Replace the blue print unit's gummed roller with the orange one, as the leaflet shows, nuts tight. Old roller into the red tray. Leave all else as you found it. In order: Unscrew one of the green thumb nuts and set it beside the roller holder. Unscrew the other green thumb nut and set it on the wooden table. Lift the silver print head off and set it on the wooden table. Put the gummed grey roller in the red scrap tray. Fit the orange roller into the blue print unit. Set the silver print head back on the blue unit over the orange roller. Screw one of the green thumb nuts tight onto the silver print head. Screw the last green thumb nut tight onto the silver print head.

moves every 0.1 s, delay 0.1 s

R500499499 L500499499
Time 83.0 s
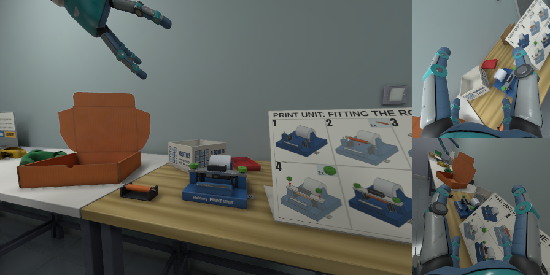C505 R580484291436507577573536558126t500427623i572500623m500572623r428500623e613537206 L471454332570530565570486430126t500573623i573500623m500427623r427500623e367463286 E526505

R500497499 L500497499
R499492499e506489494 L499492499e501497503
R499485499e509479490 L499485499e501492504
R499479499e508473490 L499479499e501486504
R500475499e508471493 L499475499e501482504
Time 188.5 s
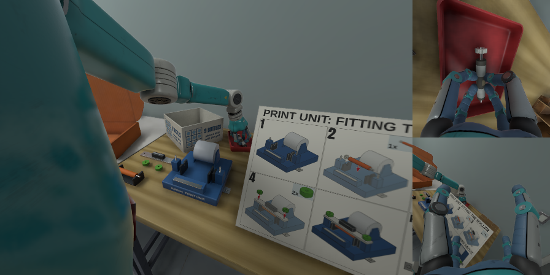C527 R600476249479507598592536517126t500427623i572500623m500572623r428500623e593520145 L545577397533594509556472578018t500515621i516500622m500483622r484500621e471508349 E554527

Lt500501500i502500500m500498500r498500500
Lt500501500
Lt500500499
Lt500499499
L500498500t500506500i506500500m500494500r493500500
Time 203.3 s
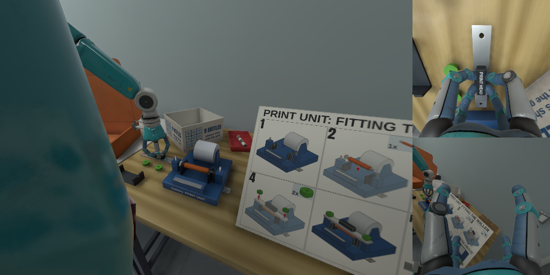C527 R600476249479507598592536517126t500427623i572500623m500572623r428500623e593520145 L454576368500600500460500592020t500516621i517500621m500483622r483500622e409469346 E554527

L500479500
L500477500
L501475499
L503473497
L510471491
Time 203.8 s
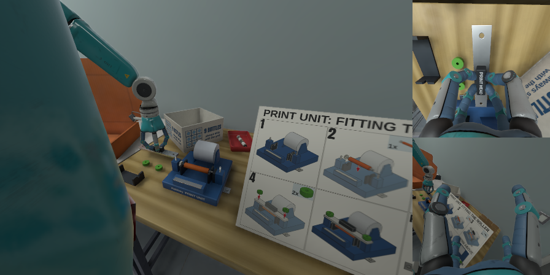C527 R600476249479507598592536517126t500427623i572500623m500572623r428500623e593520145 L455565367500600500460500592020t500516621i517500621m500483622r483500622e410457345 E554527

L519470485
L528473478
L534477474
L537481471
L539483470
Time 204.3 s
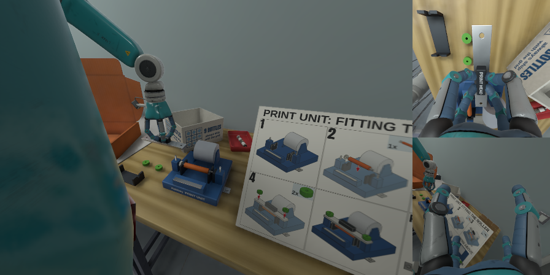C527 R600476249479507598592536517126t500427623i572500623m500572623r428500623e593520145 L468551357500600500460500592020t500516621i517500621m500483622r483500622e411455346 E554527

L539487470e511536514
L540489469e517542516
L538492470
L534496473
L525504480
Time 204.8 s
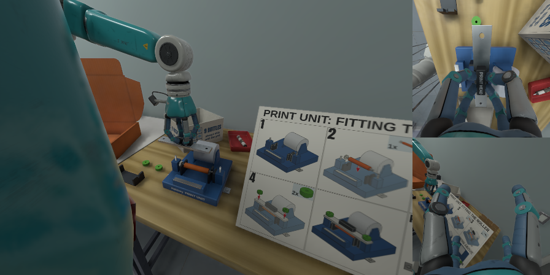C527 R600476249479507598592536517126t500427623i572500623m500572623r428500623e593520145 L489546341500600500460500592020t500516621i517500621m500483622r483500622e421477353 E554527

L515512487
L507515494
L502514498t500472478m500542458
L499509500
hold
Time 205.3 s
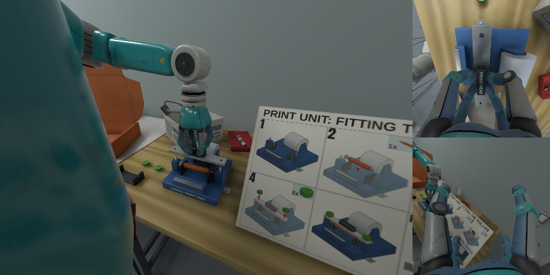C527 R600476249479507598592536517126t500427623i572500623m500572623r428500623e593520145 L495553336500600500460500592020t500516621i517500621m500483622r483500622e426487354 E554527

hold
hold
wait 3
L500500499
L500502499
L499504500
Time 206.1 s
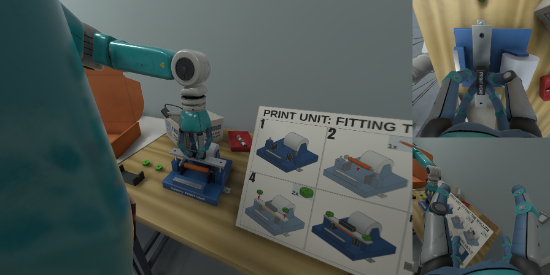C527 R600476249479507598592536517126t500427623i572500623m500572623r428500623e593520145 L495554336500600500460500592020t500516621i517500621m500483622r483500622e426487354 E554527

L499505500
L500505499
L500505499
Lt500472479i459499461r541499460
hold
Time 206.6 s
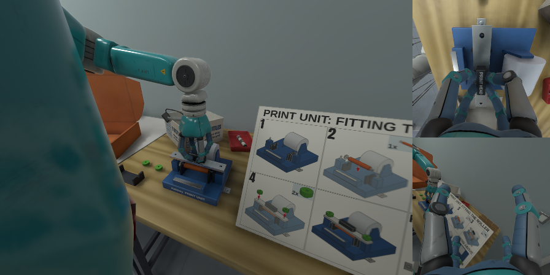C527 R600476249479507598592536517126t500427623i572500623m500572623r428500623e593520145 L495557336500600500461500592020t500516621i517500621m500483622r483500622e426489353 E554527

hold
L499501500
L499504500
L499506500
L500505499
L500504499i459499461r541499460
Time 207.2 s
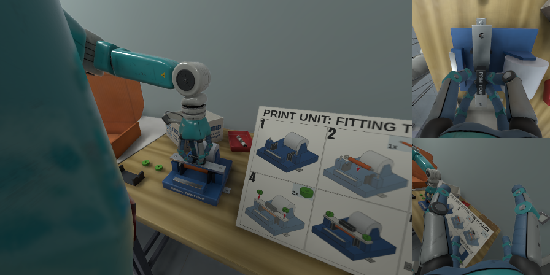C527 R600476249479507598592536517126t500427623i572500623m500572623r428500623e593520145 L495559337500600500460500592020t500516621i517500621m500483622r483500622e426491353 E554527

L500503499i459499461r541499460
Li459499461r541499460
Li459499461r541499460
Li459499461r541499460
Li459499461r541499460
Lt500478485i466499473m500536471r535499472
Lt500492496i486499493m500514493r514499493
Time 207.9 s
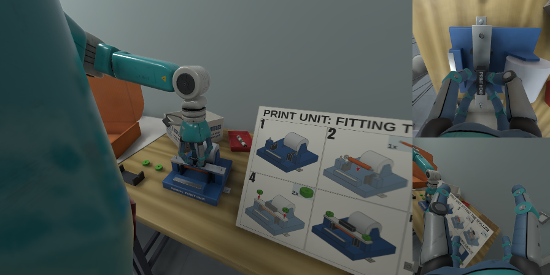C527 R600476249479507598592536517126t500427623i572500623m500572623r428500623e593520145 L495560336501600500461500592020t500516621i517500621m500483622r483500622e426491353 E554527

Lt500501500i501500500m500499500r499500500
Lt500501500i502500500m500498500r498500500
Li501500500m500499500r500500499
L499499500t500500499i501500500m500499500r499500500
L499497500t500506500i506500500m500493500r493500500
L499489500t500510501i509500501m500490500r490500501
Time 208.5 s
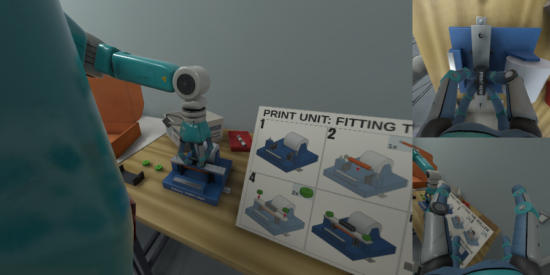C527 R600476249479507598592536517126t500427623i572500623m500572623r428500623e593520145 L495560336500600500461500592026t500519621i520500622m500480622r480500622e426491353 E554527

L499481500t500510501i509500501r491500501
L496474501500501500500t500505501i505500501m500496501r496500501
L491473503r498500501
L480482507500502500500t500500501
L469493512500503500500
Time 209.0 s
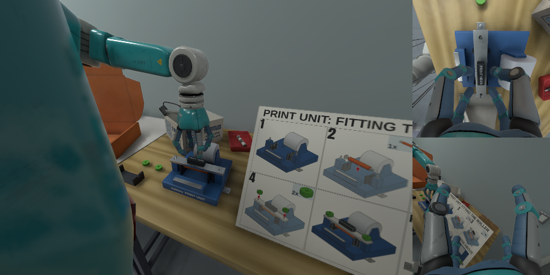C527 R600476249479507598592536517126t500427623i572500623m500572623r428500623e593520145 L492550338500600500462500592045t500529623i529500623m500471623r471500623e421480353 E554527

L460503515500504500500
L455509517500504500500
L454513518500504500500
L455516518500504500500
L463521515500504500500
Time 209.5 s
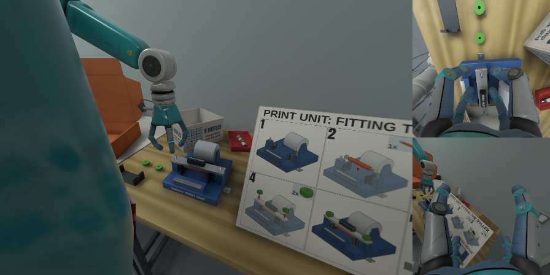C527 R600476249479507598592536517126t500427623i572500623m500572623r428500623e593520145 L470554346500600500468500595045t500529623i529500623m500471623r471500623e411456345 E554527

L471526511500503500500
L483528506
L493526503
L498522501
L500516500
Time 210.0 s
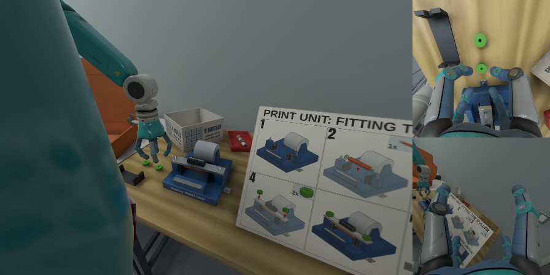C527 R600476249479507598592536517126t500427623i572500623m500572623r428500623e593520145 L459568351500600500471500596045t500529623i529500623m500471623r471500623e409463346 E554527

L500508499
L500502499
hold
hold
L500507500
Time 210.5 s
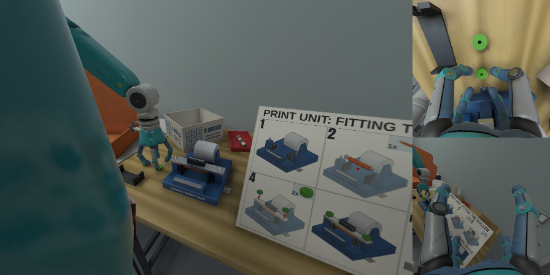C527 R600476249479507598592536517126t500427623i572500623m500572623r428500623e593520145 L459571351500600500471500596045t500529623i529500623m500471623r471500623e408466346 E554527

L500514501t500496500i496500500m500505500r505500500
L499517501t500488500i488500500m500512500r513500500
L500514501
L500508500t500490496i486500495m500515494r515500494
Lt500497500i497500500m500504500r504500500
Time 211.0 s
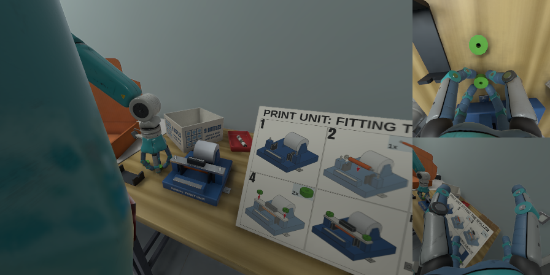C527 R600476249479507598592536517126t500427623i572500623m500572623r428500623e593520145 L459579351500600500471500596023t500518623i518500623m500482623r482500623e408474346 E554527

Lt500493497i491500496m500510496r510500496
Lt500485493i480500489m500521489r521500489
Lt500477486i469500479m500531478r532500478
Lt500481489i473500483m500528482r528500482
L499498499t500484491i477500487m500524486r524500485
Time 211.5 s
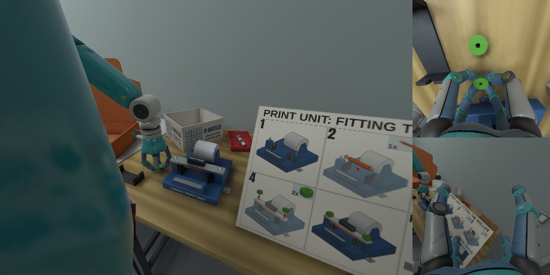C527 R600476249479507598592536517126t500427623i572500623m500572623r428500623e593520145 L459579351500600500471500596019t500516622i517500622m500484622r484500623e408474346 E554527

L499491499t500485492i479500488m500522487r522500487
L500481500t500486492i480500489m500521488r521500487
L500472500t500487493i481500490m500520489r520500488
L500467499r520500489
L500465499m500519489r519500489
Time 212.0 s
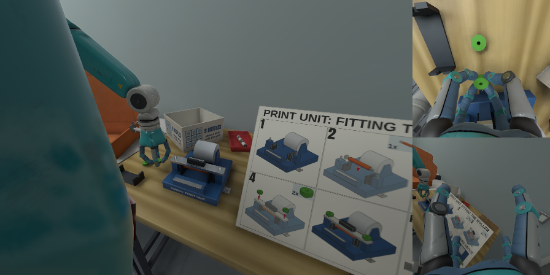C527 R600476249479507598592536517126t500427623i572500623m500572623r428500623e593520145 L459568351500600500471500596020t500516622i517500622m500484622r484500623e408463345 E554527

L502464499i482500490
L507463496500498500500
L514462494500496500500
L524465490500494500500
L534471486499491500500
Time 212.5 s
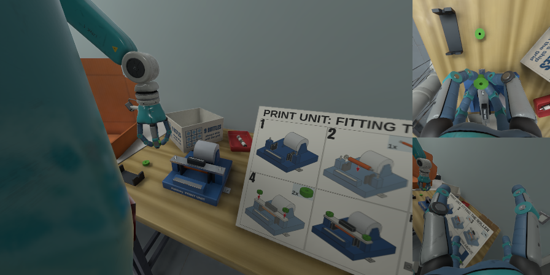C527 R600476249479507598592536517126t500427623i572500623m500572623r428500623e593520145 L466549349500600501466500594020t500516622i517500622m500483622r484500623e412447343 E554527

L541480483499489500500
L545487482500488500500e508559521
L546492482500488500500e520565523
Re500500500 L547494481500488500500e533565521
L546499481500488500500
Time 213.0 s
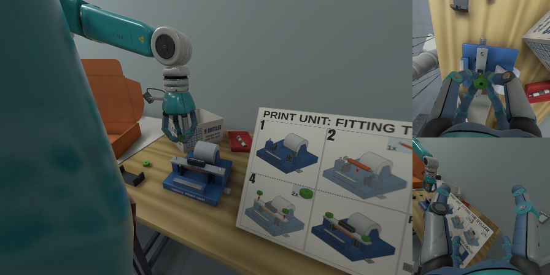C527 R600477249479507598592536517126t500427623i572500623m500572623r428500623e593521145 L490543339500600500447500585020t500516622i517500622m500483622r484500623e420476353 E554527

L546502480500488500500
L544504482500488500500
L538509484500489500500
L526516488500493499500
L514520493500496499500
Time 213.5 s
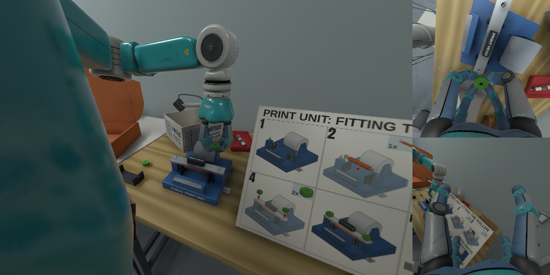C527 R600476249479507598592536517126t500427623i572500623m500572623r428500623e593520145 L511547330500600500432500573020t500516622i517500622m500483622r484500623e443497356 E554527

L505520497
L501516499
L499508500
L499501500
hold
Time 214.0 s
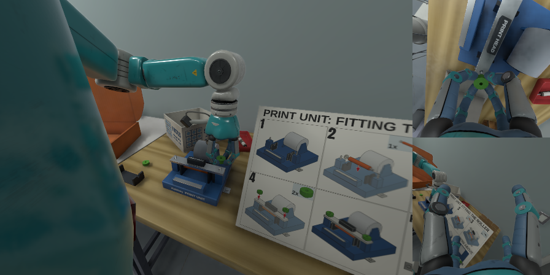C527 R600476249479507598592536517126t500427623i572500623m500572623r428500623e593520145 L512554330500600500431500572020t500516622i517500622m500483622r484500623e444501354 E554527

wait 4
L499502500
L499505500
L499507499
L499506499
L499505499
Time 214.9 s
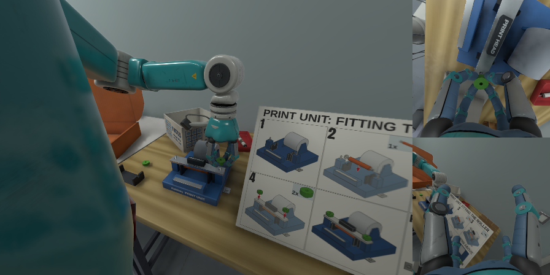C527 R600476249479507598592536517126t500427623i572500623m500572623r428500623e593520145 L512557329500600500431500572020t500516622i517500622m500483622r484500623e444502354 E554527

L500504500
L500502500
hold
Li482501491m501519490r519501489
hold
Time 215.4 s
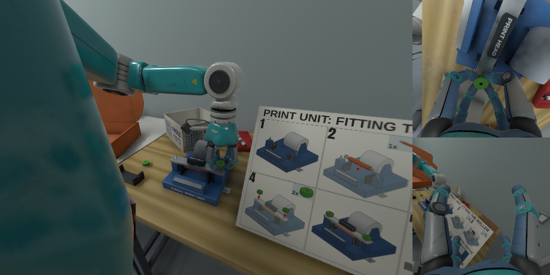C527 R600476249479507598592536517126t500427623i572500623m500572623r428500623e593520145 L512558330500600500431500572020t500516622i517500622m500483622r484500623e444503353 E554527

hold
L499500500
L499502500
L500502499
L500502499500504500500i482501491m501518490r518501490
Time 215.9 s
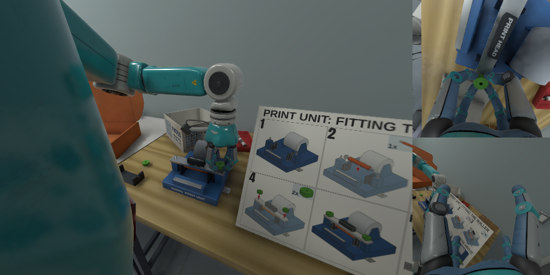C527 R600476249479507598592536517126t500427623i572500623m500572623r428500623e593520145 L512559329500600500431500572020t500516622i517500622m500483623r484500623e444504353 E554527

L500500500500522500500
L499499500500542500500
L499500500501552500500
L499500500501554500500
L499499500501554501500
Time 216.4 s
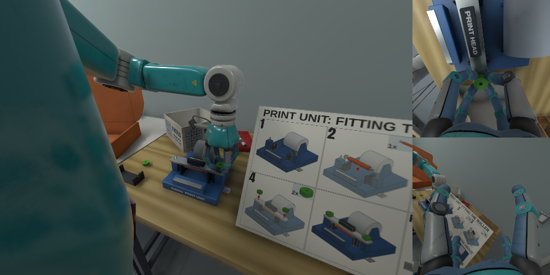C527 R600476249479507598592536517126t500427623i572500623m500572623r428500623e593520145 L512560330500600500495500600020t500516622i517500622m500483622r484500623e444499355 E554527

L499499500500554501500
L499500500500554500500e503487504
L499500500500554500500
L499500500501554500500
L500500500501555500500t500490495i487501493m501514493r514501492
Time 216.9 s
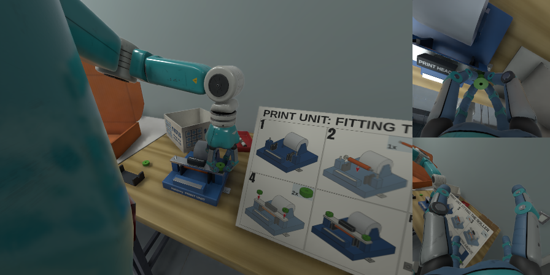C527 R600476249479507598592536517126t500427623i572500623m500572623r428500623e593520145 L512560329500600500582500558020t500516622i517500622m500483622r484500623e446494357 E554527

L500500500500554500500t500497499i495500498m500505498r505500498
L500500500500546500500t500501500i501500500m500499500r499500500
L499500500500510500500t500502500i502500500m500498500r498500500
L500500500500471500500t500503500i503500500m500497500r497500500
L500500500500451500500t500504500i504500500m500496500r496500500
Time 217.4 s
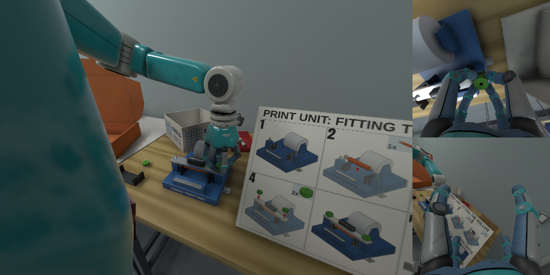C527 R600476249479507598592536517126t500427623i572500623m500572623r428500623e593520145 L512560330500600500597500524025t500519623i519500622m500481623r481500623e447492357 E554527

L500499500500447499500t500506500i506500500m500495500r493500500e498507498
L499498500500446499500m500495500r495500500
L499498499500447500500
L500499499499448500500
L500499500499447500500
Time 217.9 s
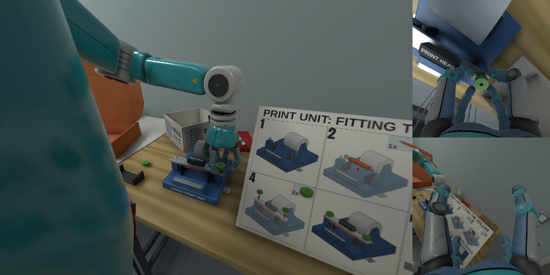C527 R600476249479507598592536517126t500427623i572500623m500572623r428500623e593520145 L512560329500600500534500594037t500525623i525500622m500475623r475500623e445497356 E554527

L499499500500447500500
L499499499500447500500
L500499499500447500500
L500499500500449500500t500497500i497500500m500503500r504500500e498510496
L500499500500460500500t500496500i491500500m500504500
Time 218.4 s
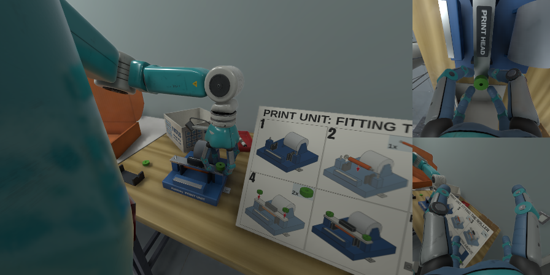C527 R600476249479507598592536517126t500427623i572500623m500572623r428500623e593520145 L512560329500600500442500581036t500524623i525500622m500475623r476500623e444503354 E554527

L499499500500471500500t500496500i497500500m500504500r504500500
L499499500500477500500t500496500i496500500m500504500r504500500
L500499500500479499500t500496500i496500500m500504500r504500500e497515493
L500499499500481500500t500496500m500504500r504500500e496537480
L499499499500489500500t500497499i494500498m500506498r506500498e497534480
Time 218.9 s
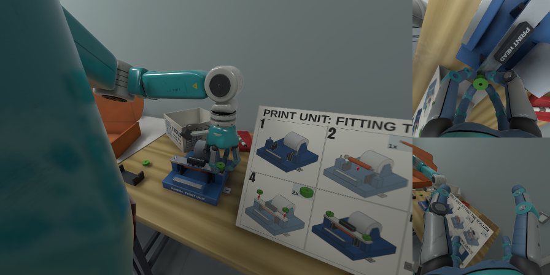C527 R600476249479507598592536517126t500427623i572500623m500572623r428500623e593520145 L512560329500600500412500548024t500518623i519500623m500481623r482500623e443512349 E554527

L499499500500496500500t500488493i481500489m500519490r519500490
Lt500481488i472500481m500527482r528500481
Lt500486492i479500487m500521487r521500487
L499498500500505500500t500488493m500520488r520500488
L499498500501524500500t500487492i478500487m500521487r521500487
